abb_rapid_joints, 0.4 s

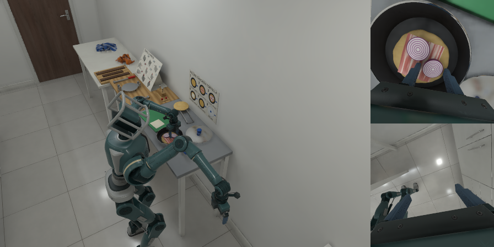R joints 133 8 116 85 41 69 107, 374 -562 183, 0 0 -100, 0 -100 0, 110. L joints 81 57 -86 110 -96 89 -20, 429 256 35, -1 1 -100, 95 31 0, 57. Torso joints 406. Base. Camera -101 -1208 1439, 30 71 -64, 92 -39 1
T_ROB_R: MoveAbsJ [132.9,8.4,116.2,84.9,41.0,69.4,106.6], vmax, fine, tool0;
T_ROB_R: g_MoveTo 110.0;
T_ROB_L: MoveAbsJ [81.1,57.5,-86.1,109.9,-95.7,88.8,-19.7], vmax, fine, tool0;
T_ROB_L: g_MoveTo 56.5;
Set_torso [406.3];
Set_base [0.0,0.0,0.0];

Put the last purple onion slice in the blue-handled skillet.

T_ROB_R: MoveAbsJ [132.9,8.3,116.2,84.9,41.0,69.4,106.6], vmax, fine, tool0;
T_ROB_L: MoveAbsJ [84.8,59.5,-83.3,110.2,-91.7,93.5,-21.7], vmax, fine, tool0;
